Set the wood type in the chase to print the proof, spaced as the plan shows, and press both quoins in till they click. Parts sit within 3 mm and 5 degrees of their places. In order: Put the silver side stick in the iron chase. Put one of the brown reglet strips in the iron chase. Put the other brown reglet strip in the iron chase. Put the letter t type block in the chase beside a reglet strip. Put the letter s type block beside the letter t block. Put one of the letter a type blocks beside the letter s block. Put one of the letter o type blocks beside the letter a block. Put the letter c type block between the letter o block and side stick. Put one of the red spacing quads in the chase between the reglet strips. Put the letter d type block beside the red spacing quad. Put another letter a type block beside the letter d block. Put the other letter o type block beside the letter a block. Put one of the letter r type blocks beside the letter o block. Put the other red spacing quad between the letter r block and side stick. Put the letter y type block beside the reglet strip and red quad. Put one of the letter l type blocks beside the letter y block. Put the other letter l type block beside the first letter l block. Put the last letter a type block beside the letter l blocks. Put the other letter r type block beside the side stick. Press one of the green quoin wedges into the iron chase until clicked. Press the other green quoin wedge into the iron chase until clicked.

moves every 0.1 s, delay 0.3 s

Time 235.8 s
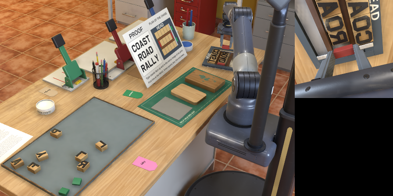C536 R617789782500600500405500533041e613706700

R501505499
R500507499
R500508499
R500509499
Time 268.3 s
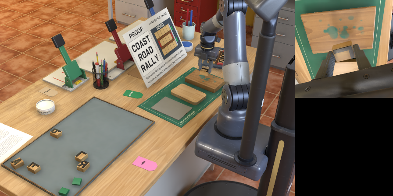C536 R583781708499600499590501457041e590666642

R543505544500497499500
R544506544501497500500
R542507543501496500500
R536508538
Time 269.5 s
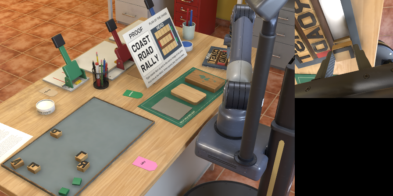C536 R619787746500600500594500466041e608691670

hold
R498499498
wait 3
R501501503499500498500
R503502507498500496500
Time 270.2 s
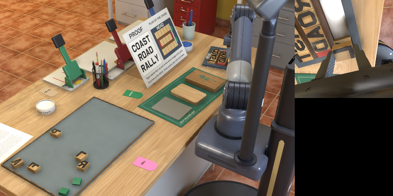C536 R619787745500600500594500466041e607690670

R504502511498499494500
R504501512498499494500
R505502512498500494500
R505503511499500494500
R503503507499500496500
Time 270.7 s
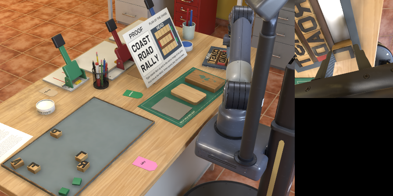C536 R620788749506600497594493467041e606696674

R501503504499500498500
R500505501500500499500
R500507500
R500509499
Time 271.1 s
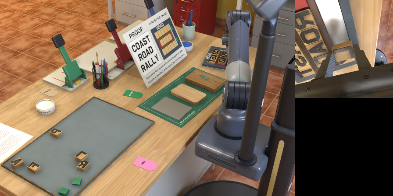C536 R622790753513599494593486467041e605701678

R500509499
R499505499
R497502500
R498501500501500504500
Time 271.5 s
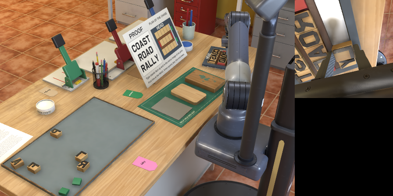C536 R622794754514599495593485467041e605703679

R500501499503500507500
R500503499504500509500
R500505498503500508500
R499505498502500505500
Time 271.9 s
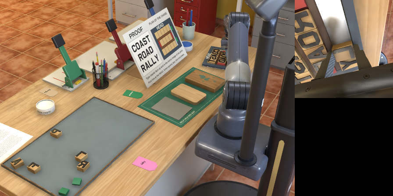C536 R621795754510599496594489467041e607702678

R499503497
R499501498
hold
R499500499
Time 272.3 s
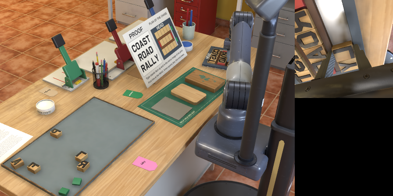C536 R621797753501600500594499466041e609702677

hold
R499500499500500500510
R499500499500500500505
R500499499
hold
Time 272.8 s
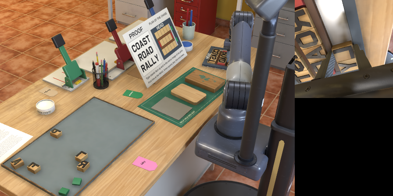C536 R621798753501600500594499467041e609702678

hold
hold
hold
hold
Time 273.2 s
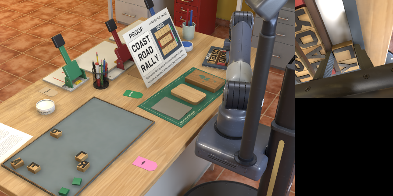C536 R621798753501600500594499467046e609702678

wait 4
R501493499
R500486498
R495480494500499500500
R488479488500498500500
R477481477500495500500
R467485465500493500500
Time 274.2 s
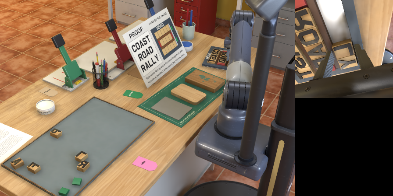C536 R621793752501600499594499467046e608698676

R460489458500492500500
R457493455500491500500
R456495454499491500500
R455495453499491501503
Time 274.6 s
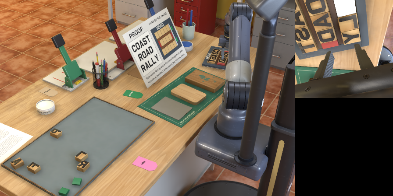C536 R605786736501600500598499478046e601684665

R456495454500491501500
R456495454500491500500
R456495454499491500500
R456495454499491501500
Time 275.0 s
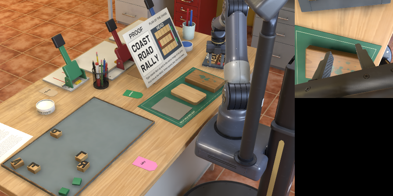C536 R586784716501600500600499492049e593672652

R456495454499491501500
R456496455500491500503
R456497455500491500500
R456497456499491501500
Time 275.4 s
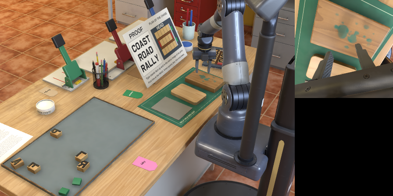C536 R566782695501600500600499506049e585665638

R456498455499491501500
R456498455499491501500
R455499454499491501500
R454499454500491501500
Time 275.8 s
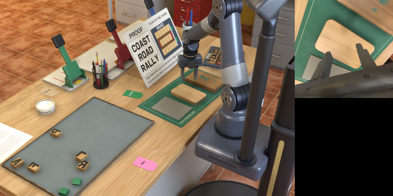C536 R547781675501600500598499519052e580661627

R455500455500491500503
R455500455499491500500
R454501454499491501500
R454501455499491501500
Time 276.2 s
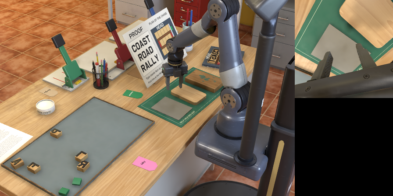C536 R528781655501600501594499533055e574660619

R454501454499491501500
R454501455499491501500
R453502454499491501500
R454503455499491501500
